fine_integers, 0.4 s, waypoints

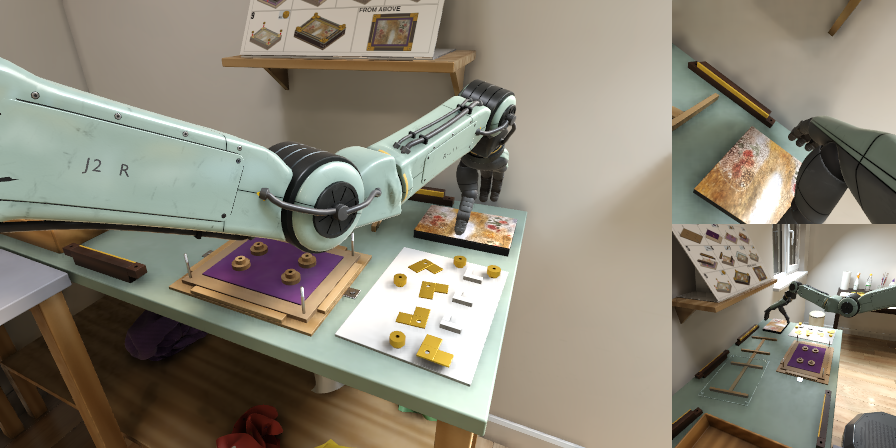R 868 -186 45, -1 0 -100, 100 6 -1, 115, tips 20 -27 139, 27 139 140, 5 140 141, -16 141 137. Base. Camera 104 -343 411, 76 47 -46, 51 -86 -3
86753,-18567,4487,-21478,-22847,36,11520,1975,-2674,13887,2736,13944,14028,503,14023,14116,-1624,14063,13684,0,0,0

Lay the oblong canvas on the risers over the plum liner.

86767,-18532,3951,-21489,-22866,33,11520,1962,-2725,13891,2737,13914,13950,500,13983,14126,-1626,14060,13689,2,0,0
